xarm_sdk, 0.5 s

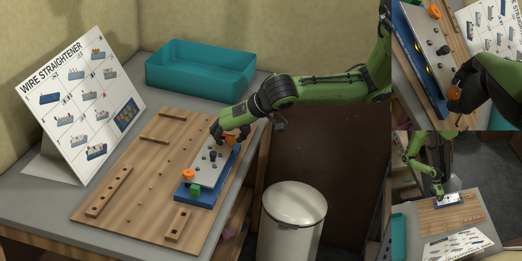R 378 -356 71, -2 -41 -91, 100 -5 0, 34, tips 15 23 124, 23 72 126, 6 72 126, -10 40 66. Base. Camera 569 703 808, -8 -83 -55, -100 8 2
arm.set_servo_cartesian([378.1, -355.9, 71.2, 179.9, 24.0, 87.3])
arm.set_gripper_position(300)
arm.move_thumb(15.2, 23.1, 124.4)
arm.move_index(23.3, 71.8, 125.5)
arm.move_middle(5.8, 72.0, 125.6)
arm.move_ring(-10.0, 40.0, 66.5)
base.move(0.0, 0.0, 0.0)

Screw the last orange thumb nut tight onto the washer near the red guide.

arm.set_servo_cartesian([377.4, -356.3, 70.1, 180.1, 23.9, 87.3])
arm.set_gripper_position(213)
arm.move_index(23.5, 62.0, 125.7)
arm.move_middle(5.8, 60.9, 125.6)
arm.move_ring(-10.0, 40.0, 66.7)
base.move(0.1, 0.0, 0.0)
